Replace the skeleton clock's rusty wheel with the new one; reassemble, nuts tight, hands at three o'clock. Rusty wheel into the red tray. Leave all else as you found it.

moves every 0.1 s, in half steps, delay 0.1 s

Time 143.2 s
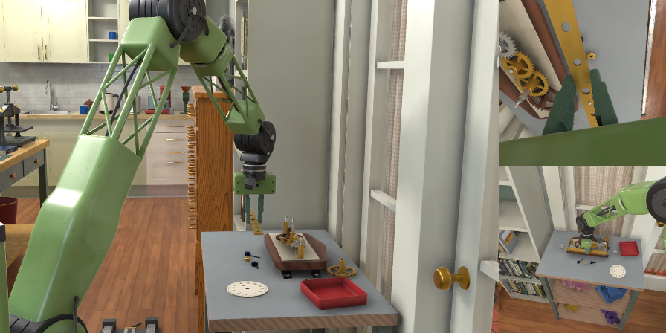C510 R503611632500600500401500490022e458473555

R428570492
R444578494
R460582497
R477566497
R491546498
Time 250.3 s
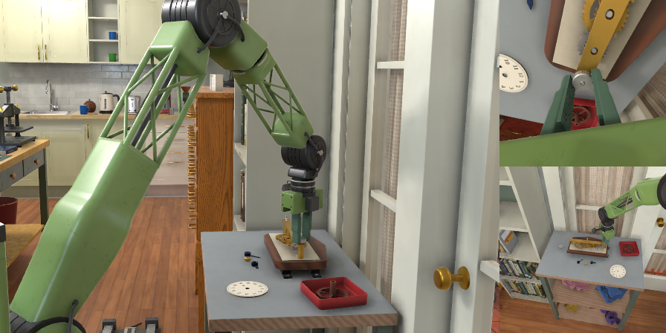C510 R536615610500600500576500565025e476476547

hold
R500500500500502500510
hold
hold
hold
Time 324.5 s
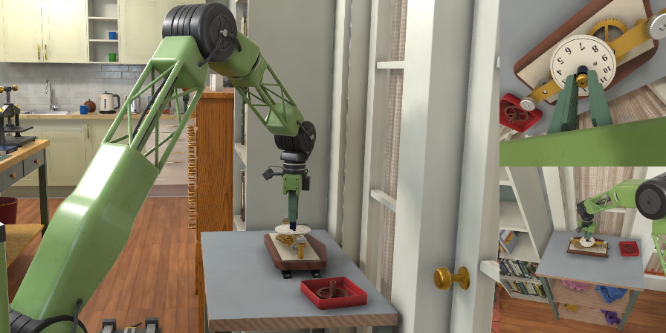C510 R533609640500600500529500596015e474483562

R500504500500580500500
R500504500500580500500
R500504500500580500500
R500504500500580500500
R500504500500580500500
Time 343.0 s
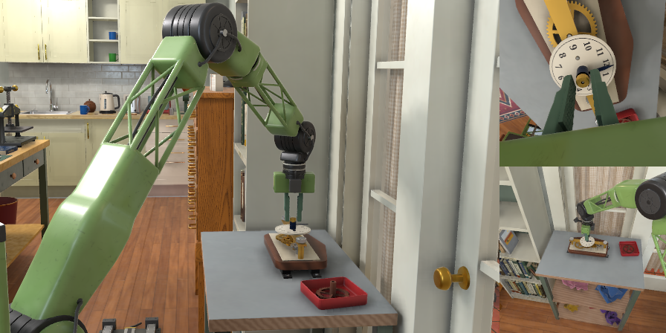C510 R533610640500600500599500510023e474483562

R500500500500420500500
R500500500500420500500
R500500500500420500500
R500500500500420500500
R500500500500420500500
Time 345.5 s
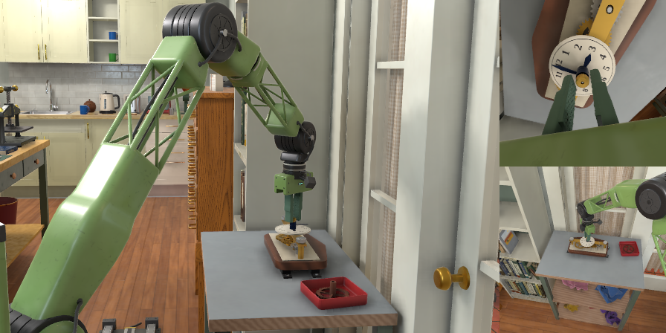C510 R533610640500600500432500426023e474483562

R500500500500562500500
R500500500500578500500
R500500500500580500500
R500500500500578500500
R500500500500578500500
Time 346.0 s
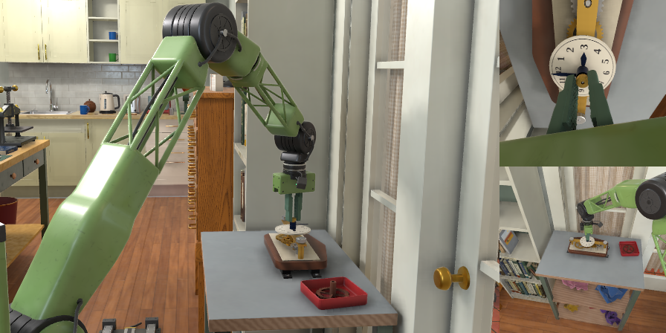C510 R533610640500600500406500465016e474483562

R500500500500578500500
R500500500500578500500
R500500500500580500500
R500500500500580500500
R500500500500578500500
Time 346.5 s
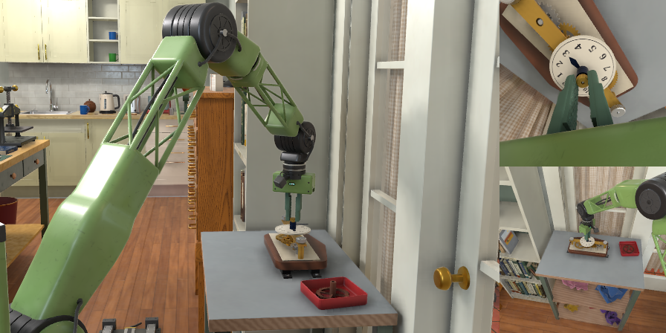C510 R533610640500600500408500539016e474483562

R500500500500578500500
R500500500500580500500
R500500500500580500500
R500500500500580500500
R500500500500582500500
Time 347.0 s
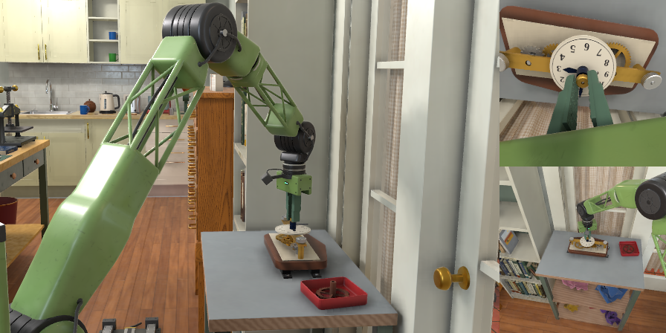C510 R533610640500600500458500591016e474483562

R500500500500582500500
R500500500500580500500
R500500500500580500500
R500500500500580500500
R500500500500580500500
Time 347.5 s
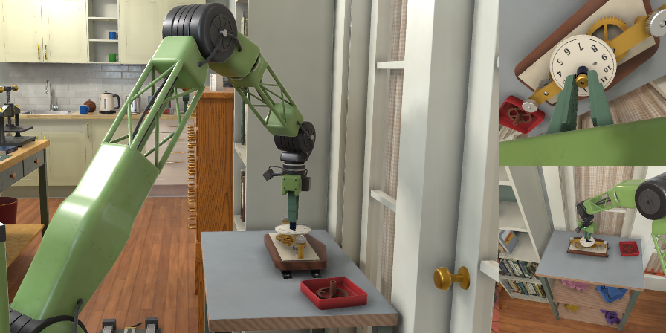C510 R533610640500600500533500594016e474483562

R500500500500580500500
R500500500500580500500
R500500500500580500500
R500500500500580500500
R500500500500564500500
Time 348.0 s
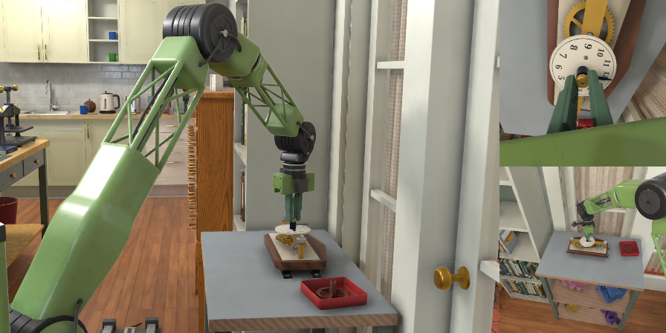C510 R533610640500600500589500546016e474483562

R500500500500534500500
hold
hold
R500500500500500500510
R500500500500500500509
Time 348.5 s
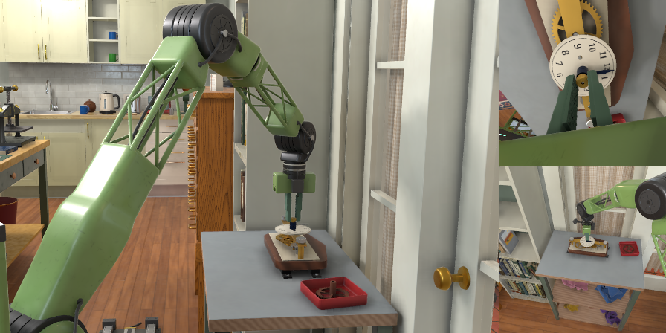C510 R533610640500600500598500518016e474483562

hold
hold
hold
hold
R500484500500498500500
R497466500500494500500
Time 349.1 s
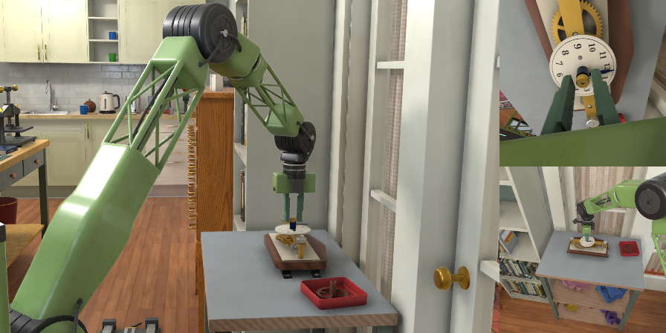C510 R533609640500600500598500519025e474483562

R482446497500480500500
R468436496500468500500
R454430495500464500500
R446434494500462500500
R445440493500462500500
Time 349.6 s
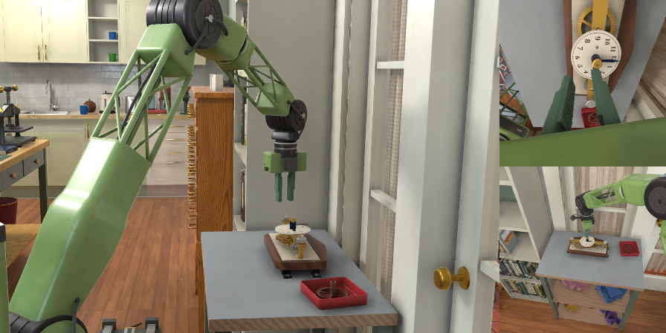C510 R525593639500600500591500542025e467477556

R449446494500464500500
R464464498500464500500
R480480500500466500500
R493494500499478502500
hold
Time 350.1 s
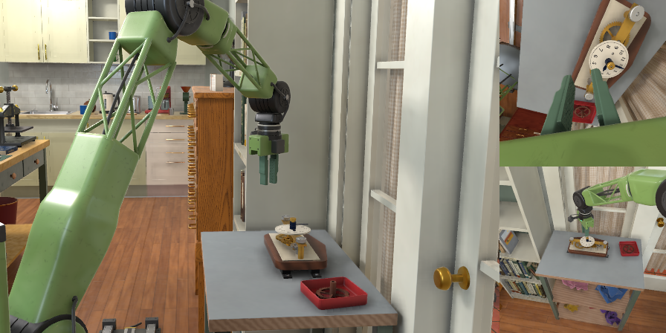C510 R515583638501600500572499570025e458470550

hold
hold
hold
hold
hold
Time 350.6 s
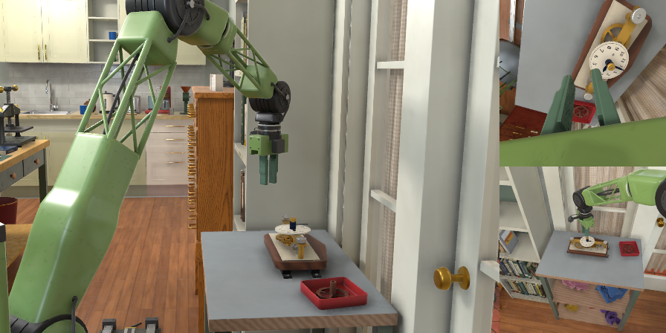C510 R515583638500600500571500571025e458470550

hold
hold
hold
hold
hold
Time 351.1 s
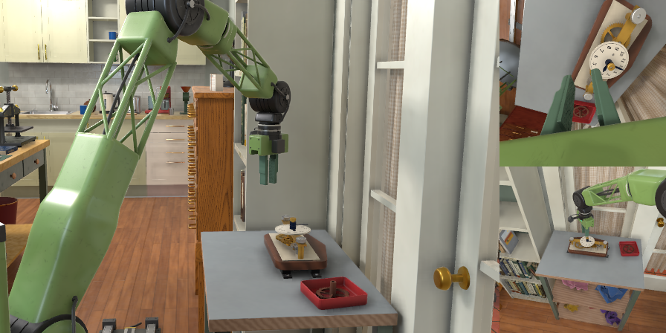C510 R515583638500600500571500571025e458470550

done
